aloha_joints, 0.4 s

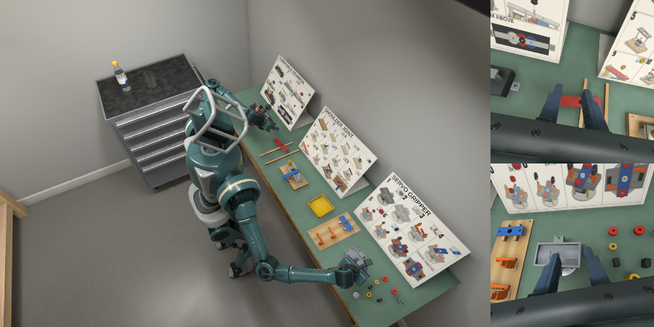R joints -9 54 44 79 -100 77 -46, 407 -635 114, 69 16 -70, 22 -98 -1, 36. L joints 87 63 -98 135 -143 72 82, 462 218 150, 70 -1 -71, -1 -100 1, 30. Torso joints 423. Base. Camera -142 -837 1427, 21 56 -80, 90 -43 -6
[1.518, 1.105, -1.713, 2.352, -2.491, 1.261, 1.428, 0.27, -0.161, 0.943, 0.765, 1.377, -1.747, 1.350, -0.806, 0.33, 0.423, 0.000, 0.000, 0.000]

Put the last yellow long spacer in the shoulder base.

[1.497, 1.200, -1.715, 2.338, -2.509, 1.176, 1.365, 0.27, -0.062, 1.009, 0.721, 1.040, -1.773, 1.229, -0.910, 0.33, 0.425, 0.000, 0.000, 0.000]
